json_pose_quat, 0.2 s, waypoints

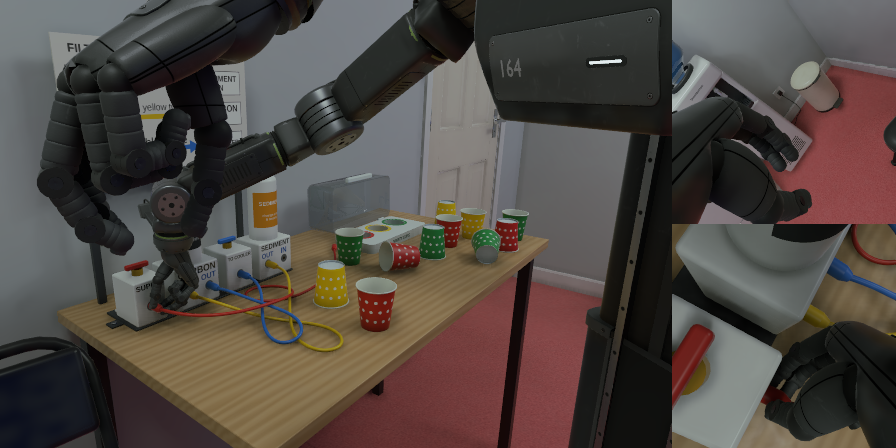R 513 -475 47, 59 15 -79, -71 -36 -60, 7, tips 11 32 103, 22 52 105, 6 52 106, -8 36 47, -18 35 43. L 451 120 355, 0 0 -100, -97 -26 0, 23, tips 13 -21 104, 20 -57 105, 6 -57 105, -8 -34 55, -18 -33 50. Base. Camera 430 363 418, -27 -92 -27, -96 28 1
{"right": {"position": [0.513, -0.475, 0.047], "rotation": [0.238, -0.796, 0.511, -0.221], "gripper": 0.007, "thumb": [0.011, 0.032, 0.103], "index": [0.022, 0.052, 0.105], "middle": [0.006, 0.052, 0.106], "ring": [-0.008, 0.036, 0.047], "little": [-0.018, 0.035, 0.043]}, "left": {"position": [0.451, 0.120, 0.355], "rotation": [0.001, 0.793, -0.609, 0.001], "gripper": 0.023, "thumb": [0.013, -0.021, 0.104], "index": [0.020, -0.057, 0.105], "middle": [0.006, -0.057, 0.105], "ring": [-0.008, -0.034, 0.055], "little": [-0.018, -0.033, 0.050]}, "base": [0.000, 0.000, 0.000]}

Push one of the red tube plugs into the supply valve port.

{"right": {"position": [0.512, -0.474, 0.048], "rotation": [0.240, -0.795, 0.509, -0.227], "gripper": 0.000, "thumb": [0.018, 0.066, 0.082], "index": [0.016, 0.031, 0.096], "middle": [0.004, 0.032, 0.094], "little": [-0.018, 0.035, 0.044]}, "left": {"position": [0.452, 0.119, 0.355], "rotation": [0.001, 0.793, -0.609, 0.000], "gripper": 0.024, "index": [0.020, -0.058, 0.105], "middle": [0.005, -0.057, 0.105]}}
